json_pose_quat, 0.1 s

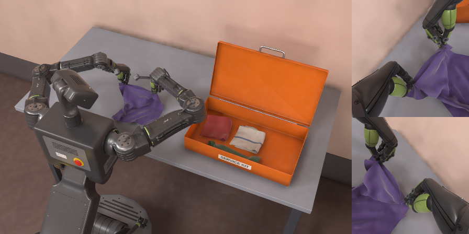R 533 -97 120, -3 7 -100, 91 42 0, 0, tips 14 42 124, 24 49 125, 4 51 125, -13 47 121, -28 49 109. L 531 73 119, -3 -5 -100, -92 40 1, 0, tips 8 -44 122, 18 -51 126, 3 -58 126, -13 -47 122, -28 -49 109. Base. Camera -785 -818 1562, 61 28 -74, 39 -92 -2
{"right": {"position": [0.533, -0.097, 0.120], "rotation": [0.031, -0.536, -0.843, -0.019], "gripper": 0.000, "thumb": [0.014, 0.042, 0.124], "index": [0.024, 0.049, 0.125], "middle": [0.004, 0.051, 0.125], "ring": [-0.013, 0.047, 0.121], "little": [-0.028, 0.049, 0.109]}, "left": {"position": [0.531, 0.073, 0.119], "rotation": [0.026, 0.547, -0.837, 0.013], "gripper": 0.000, "thumb": [0.008, -0.044, 0.122], "index": [0.018, -0.051, 0.126], "middle": [0.003, -0.058, 0.126], "ring": [-0.013, -0.047, 0.122], "little": [-0.028, -0.049, 0.109]}, "base": [0.000, 0.000, 0.000]}

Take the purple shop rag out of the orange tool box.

{"right": {"position": [0.555, -0.097, 0.098], "rotation": [0.029, -0.538, -0.842, -0.018], "thumb": [0.018, 0.068, 0.112], "index": [0.019, 0.035, 0.119], "middle": [0.005, 0.043, 0.121], "ring": [-0.013, 0.047, 0.122], "little": [-0.028, 0.050, 0.109]}, "left": {"position": [0.553, 0.074, 0.096], "rotation": [0.023, 0.549, -0.835, 0.012], "thumb": [0.018, -0.066, 0.112], "index": [0.019, -0.035, 0.119], "middle": [0.005, -0.049, 0.122]}}
